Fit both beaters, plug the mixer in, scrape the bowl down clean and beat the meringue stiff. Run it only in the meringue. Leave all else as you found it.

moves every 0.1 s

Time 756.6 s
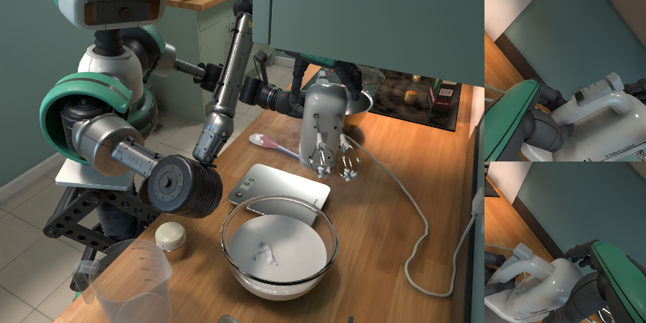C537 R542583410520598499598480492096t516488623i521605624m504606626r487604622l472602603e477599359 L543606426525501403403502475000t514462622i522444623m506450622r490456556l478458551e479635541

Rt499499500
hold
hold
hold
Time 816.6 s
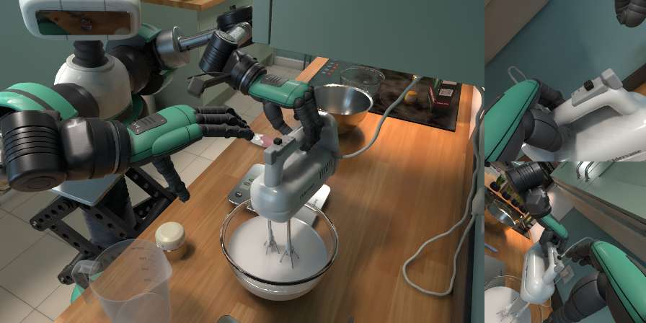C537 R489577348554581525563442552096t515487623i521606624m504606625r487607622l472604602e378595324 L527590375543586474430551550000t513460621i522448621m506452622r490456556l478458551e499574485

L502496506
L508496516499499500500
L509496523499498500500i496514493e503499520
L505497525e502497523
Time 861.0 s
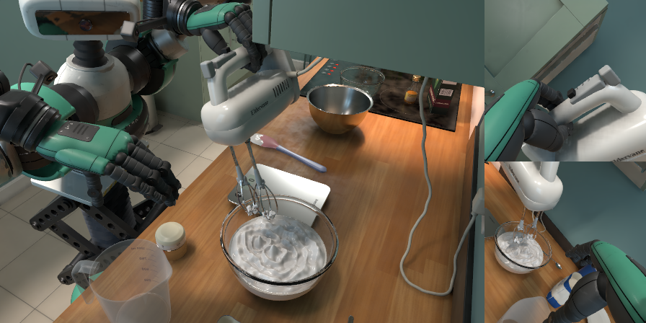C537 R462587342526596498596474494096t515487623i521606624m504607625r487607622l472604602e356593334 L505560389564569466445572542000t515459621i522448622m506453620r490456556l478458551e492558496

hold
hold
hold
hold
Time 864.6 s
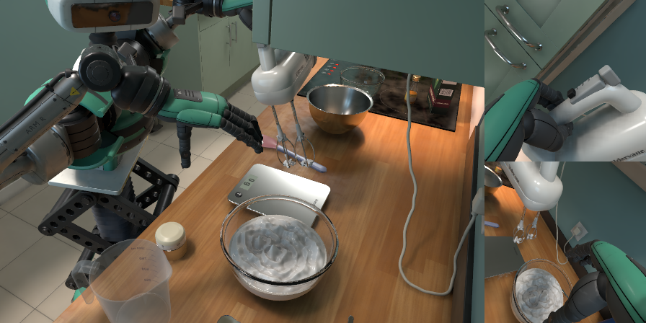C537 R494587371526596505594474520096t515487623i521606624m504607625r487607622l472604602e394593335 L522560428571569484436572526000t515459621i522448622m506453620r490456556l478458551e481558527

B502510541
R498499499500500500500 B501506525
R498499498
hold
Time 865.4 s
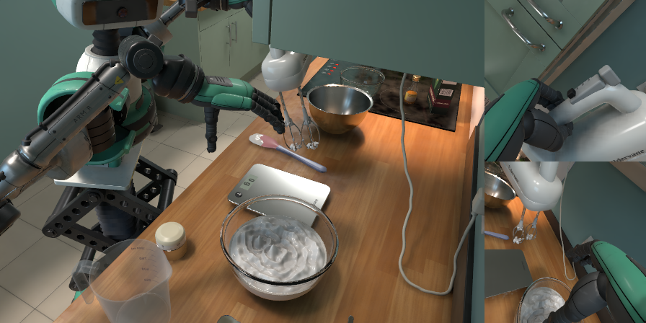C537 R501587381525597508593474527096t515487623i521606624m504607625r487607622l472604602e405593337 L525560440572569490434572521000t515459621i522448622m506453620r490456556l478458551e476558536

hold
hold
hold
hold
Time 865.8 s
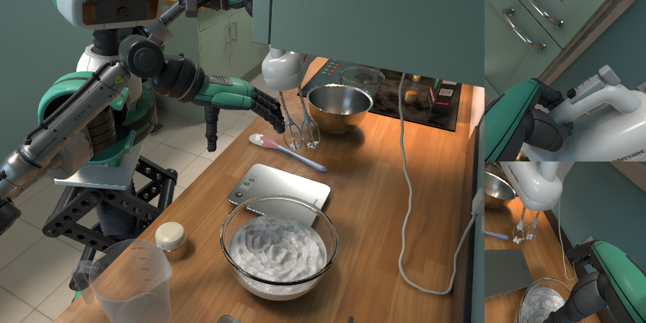C537 R501587381525597508593474527096t515487623i521606624m504607625r487607622l472604602e405593337 L525560440572569490434572521000t515459621i522448622m506453620r490456556l478458551e476558536

hold
hold
hold
hold
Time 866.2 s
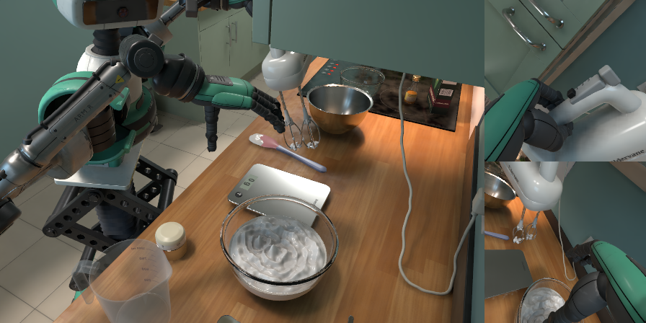C537 R501587381525597508593474527096t515487623i521606624m504607625r487607622l472604602e405593337 L525560440572569490434572521000t515459621i522448622m506453620r490456556l478458551e476558536

L500502499495500501500
L503507499490500503500
L506511498485501505500
L508513497482501506500
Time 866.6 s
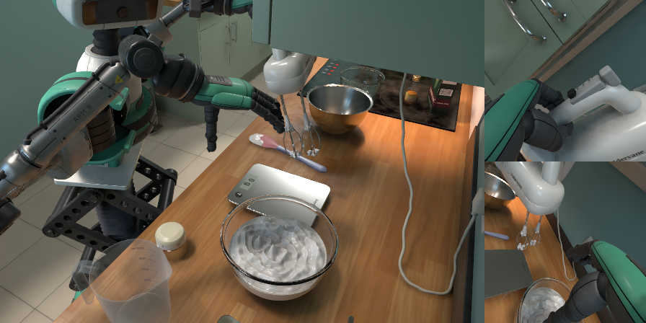C537 R501587381525597508593474527096t515487623i521606624m504607625r487607622l472604602e405593337 L527564439569570481431571512000t515459621i522448622m506453620r490456556l478458551e478562537

L508516496481501506500
L508516497481501506500e508519505
L508516497481501506500e507519506
L508516497481501506500
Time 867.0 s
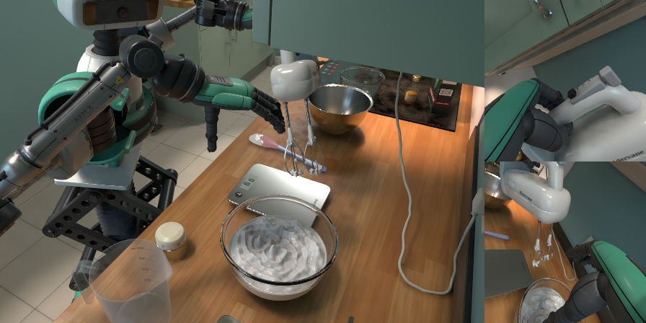C537 R501587381525597508593474527096t515487623i521606624m504607625r487607622l472604602e405593337 L531572436561569461424565495000t514459621i522448622m506453620r490456555l478458551e482571539

L507516496481501507500
L508516497481501507500
L508516497481501506500
R500498502 L508516497480501506500
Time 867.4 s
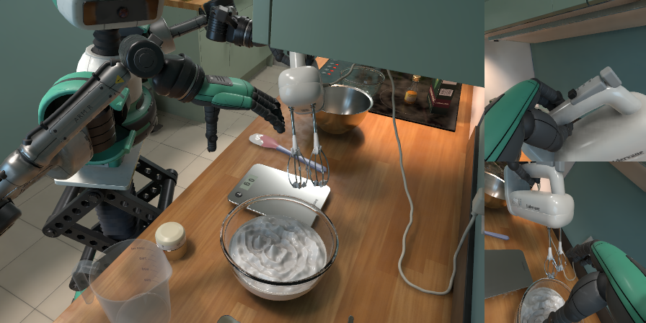C537 R501587381525597508593474527096t515487623i521606624m504607625r487607622l472604602e405593337 L535580433554562443418553480000t514460621i522448622m506453620r490456555l478458551e486582540

R504489508500502500500 L508517496480501507500e504525504
R510480516500505500500 L508517496481501507500e503524503
R517471524499507501500 L508517497481501506500e502525502
R522466528499508501500 L508517497481501506500
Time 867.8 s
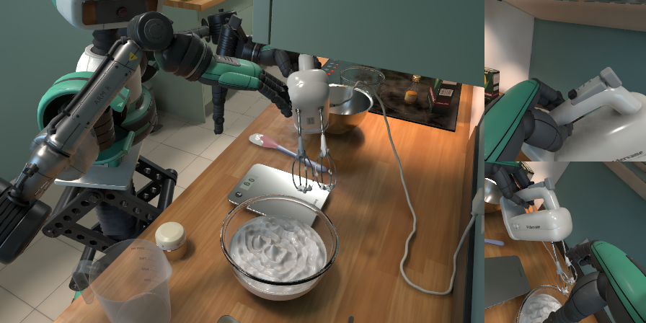C537 R506579387525597506594475522096t515487623i521606624m504607625r487607622l472604602e423593335 L538588431547550427413538469000t514460621i522448622m506453620r490456555l478458551e487593542

R530467529500510501500e595496520 L508518497481501507500e500516502
R536472527499512501500 L508518496480501507500e500529500
R542483523498513501500 L507517496480501506500
R547495520499514501500 L507518496480501507500
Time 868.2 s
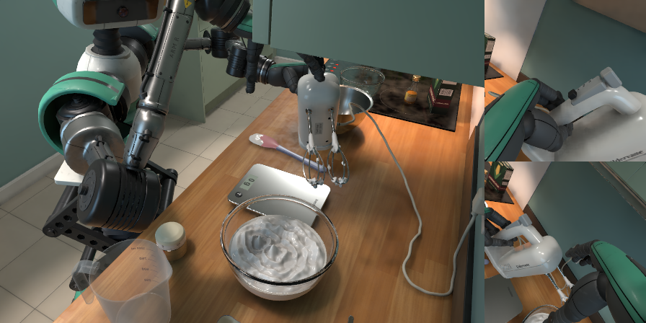C537 R522568398522597502597478506096t515487623i521606624m504607625r487607622l472604602e458589346 L543596428542533415409519463000t514460621i522448622m506453620r490456555l478458551e487605541

R546499522499512501500 L507518495480501507500
R542496528499510500500 L507518494481501506500
R532492530499507499500 L505515495483501505500e493538492
R521490527499504499500 L504511497486501505500e492537491
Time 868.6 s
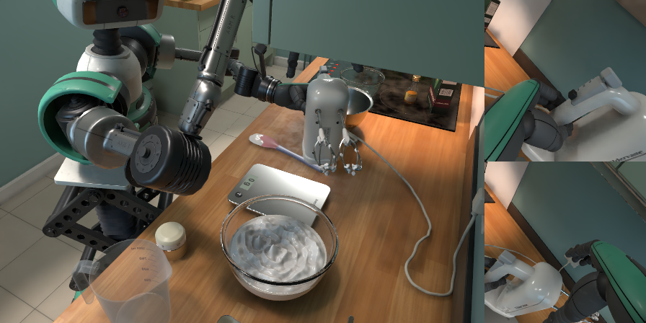C537 R540567408520598499598480491096t515487623i521606624m504607625r487607622l472604602e474584360 L546604425538515409408501462000t514460621i522448622m506453620r490456555l478458551e485619539

R509492516499502499500 L501505499491500503500e494524494
R502496506 Le497509498
hold
L497497499498501500500
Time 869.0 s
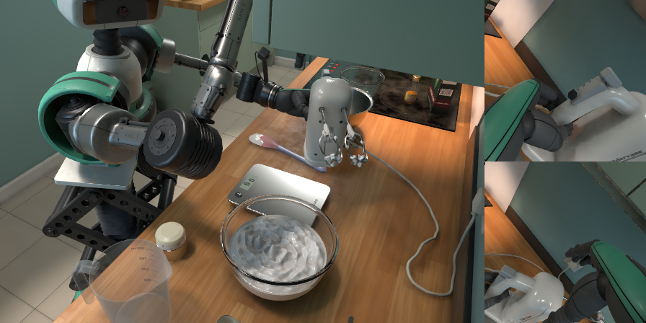C537 R543565413521598497597479490096t515487623i521606624m504607625r487607622l472604602e477582364 L547606425538510408408496462000t514460621i522448622m506453620r490456555l478458551e484625537

hold
hold
hold
R498499500
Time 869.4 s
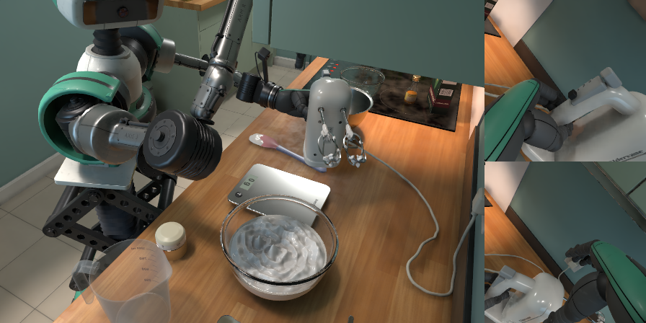C537 R543566413521598497597479490096t515487623i521606624m504607625r487607622l472604602e477582364 L547606425537509408407496462000t514460621i522448622m506453620r490456555l478458551e484625538

hold
L498496500
hold
hold
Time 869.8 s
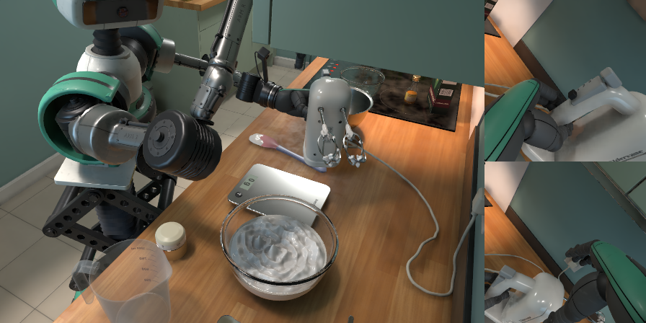C537 R543566412521598497597479490096t515487623i521606624m504607625r487607622l472604602e477582364 L547606425537509408407496462000t514460621i522448622m506453620r490456555l478458551e484625538

L499497500
hold
hold
hold
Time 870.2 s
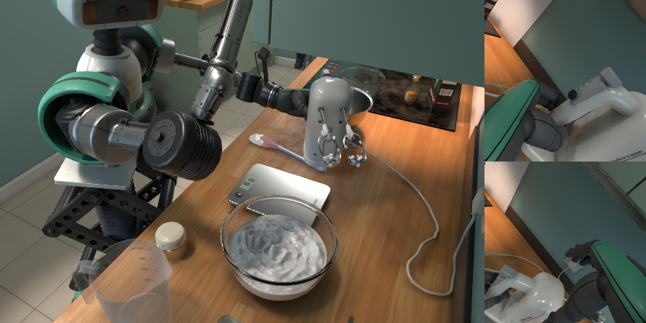C537 R543566412521598497597479490096t515487623i521606624m504607625r487607622l472604602e477582364 L547606425537509408407496462000t514460621i522448622m506453620r490456555l478458551e484625537

hold
hold
hold
hold
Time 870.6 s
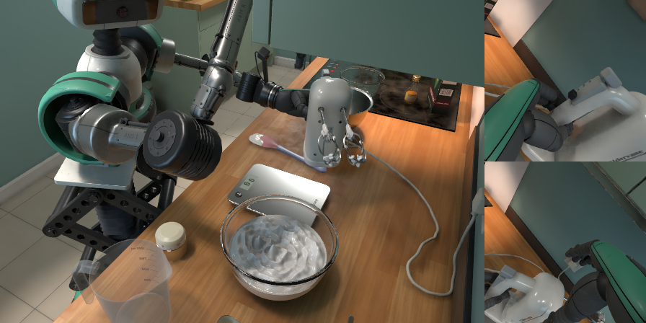C537 R543566412521598497597479490096t515487623i521606624m504607625r487607622l472604602e477582364 L547606425537509408407496462000t514460621i522448622m506453620r490456555l478458551e484625537

hold
hold
hold
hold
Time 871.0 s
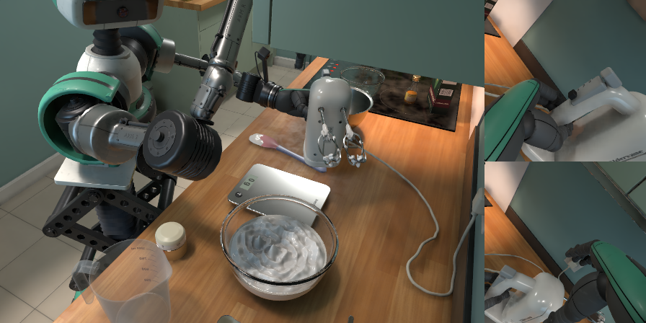C537 R543566412521598497597479490096t515487623i521606624m504607625r487607622l472604602e477582364 L547606425537509408407496462000t514460621i522448622m506453620r490456555l478458551e484625537

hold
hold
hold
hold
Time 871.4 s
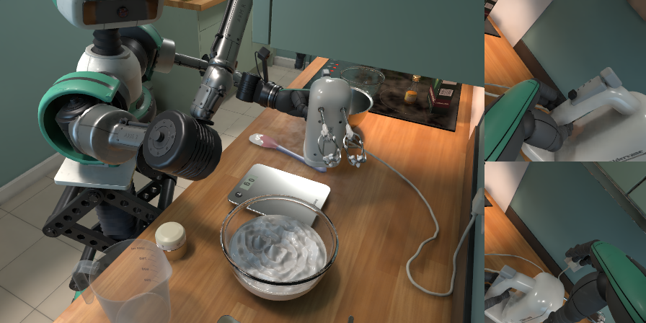C537 R543566412521598497597479490096t515487623i521606624m504607625r487607622l472604602e477582364 L547606425537509408407496462000t514460621i522448622m506453620r490456555l478458551e484625537

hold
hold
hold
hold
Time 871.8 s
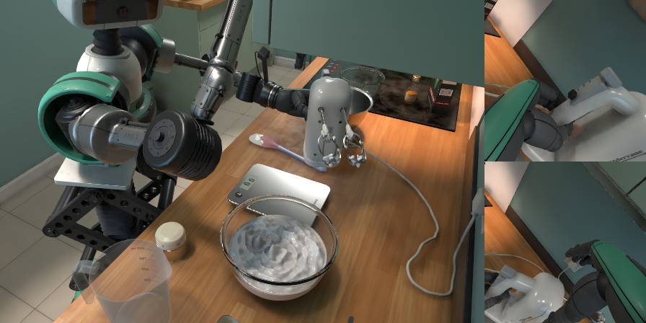C537 R543566412521598497597479490096t515487623i521606624m504607625r487607622l472604602e477582364 L547606425537509408407496462000t514460621i522448622m506453620r490456555l478458551e484625537

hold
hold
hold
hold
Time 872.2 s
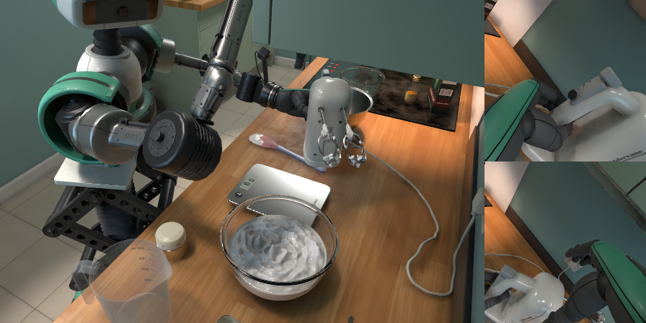C537 R543566412521598497597479490096t515487623i521606624m504607625r487607622l472604602e477582364 L547606425537509408407496462000t514460621i522448622m506453620r490456555l478458551e484625537

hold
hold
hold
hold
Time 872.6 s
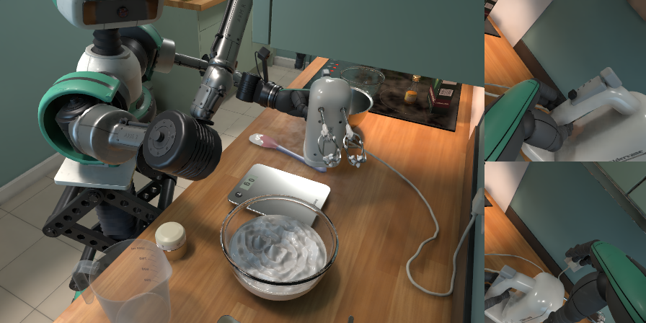C537 R543566412521598497597479490096t515487623i521606624m504607625r487607622l472604602e477582364 L547606425537509408407496462000t514460621i522448622m506453620r490456555l478458551e484625537

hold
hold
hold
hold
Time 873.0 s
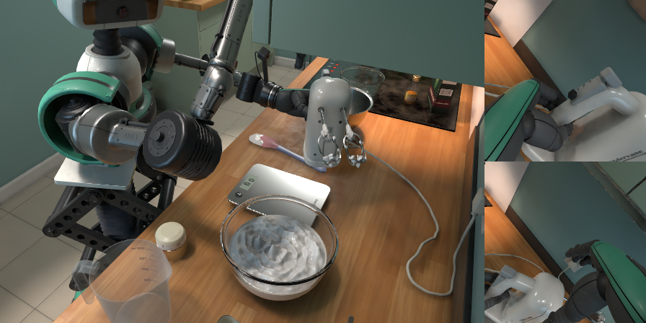C537 R543566412521598497597479490096t515487623i521606624m504607625r487607622l472604602e477582364 L547606425537509408407496462000t514460621i522448622m506453620r490456555l478458551e484625537

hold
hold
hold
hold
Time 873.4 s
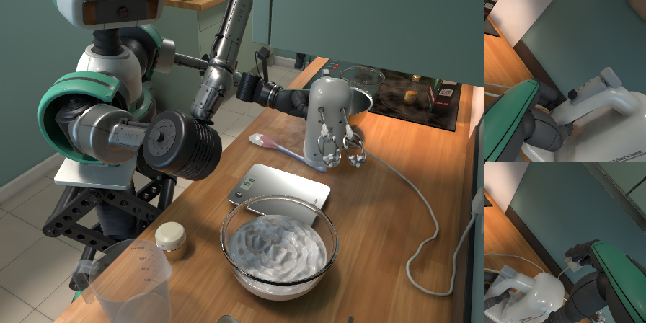C537 R543566412521598497597479490096t515487623i521606624m504607625r487607622l472604602e477582364 L547606425537509408407496462000t514460621i522448622m506453620r490456555l478458551e484625537

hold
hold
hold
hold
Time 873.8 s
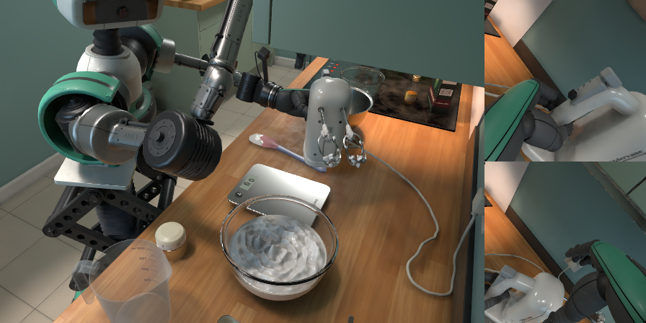C537 R543566412521598497597479490096t515487623i521606624m504607625r487607622l472604602e477582364 L547606425537509408407496462000t514460621i522448622m506453620r490456555l478458551e484625537

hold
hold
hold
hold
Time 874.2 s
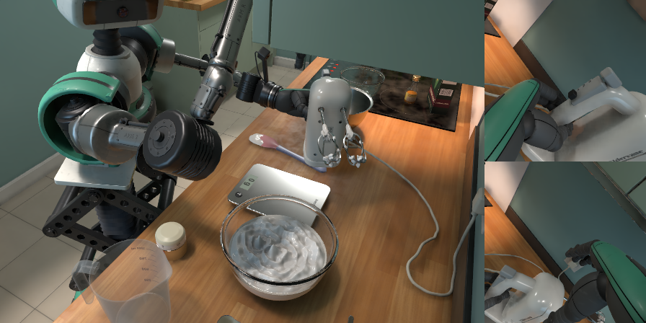C537 R543566412521598497597479490096t515487623i521606624m504607625r487607622l472604602e477582364 L547606425537509408407496462000t514460621i522448622m506453620r490456555l478458551e484625537

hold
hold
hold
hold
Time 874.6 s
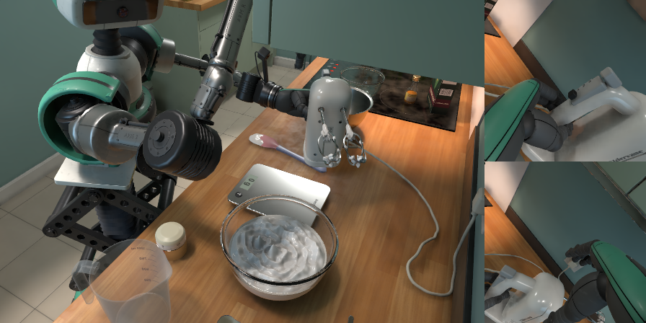C537 R543566412521598497597479490096t515487623i521606624m504607625r487607622l472604602e477582364 L547606425537509408407496462000t514460621i522448622m506453620r490456555l478458551e484625537

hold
R501507500
R503515500500499499500
R503524500
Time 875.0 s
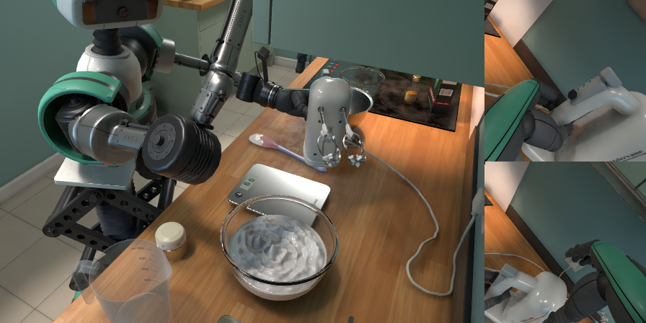C537 R544569412521598498597479490096t515487623i521606624m504607625r487607622l472604602e477584363 L547606425537509408407496462000t514460621i522448622m506453620r490456555l478458551e484625537

R502529500e493514488
R500530500
R498527500
R498520500
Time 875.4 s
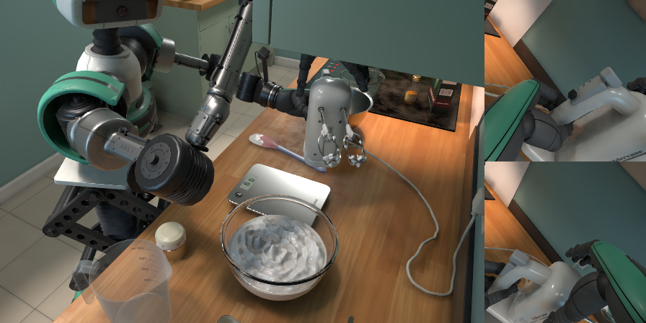C537 R545582412522598497597478490096t515487623i521606624m504607625r487607622l472604602e474590358 L547606425537509408407496462000t514460621i522448622m506453620r490456555l478458551e484625537

R499511501501499500500
R499505501
R499501500500500500500
hold
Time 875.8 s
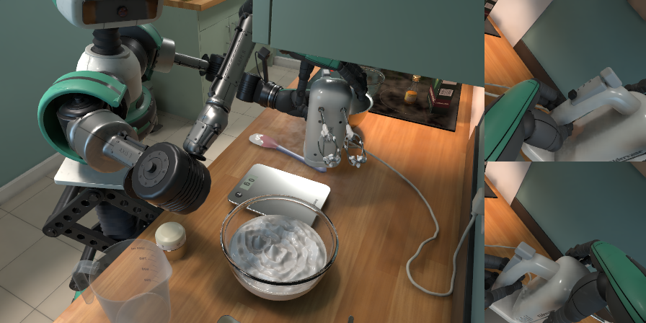C537 R545585412522598498597478491096t515487623i521606624m504607625r487607622l472604602e473592357 L547606425537509408407496462000t514460621i522448622m506453620r490456555l478458551e484625537

R498498501t500508501i500493501m500497500r500497500l500499501
Rt500510501i500491501m500495500r500495500l500497502
Rt500509501i500492501m500495500
Rt500507500i500494500m500495500r500496500l500496502
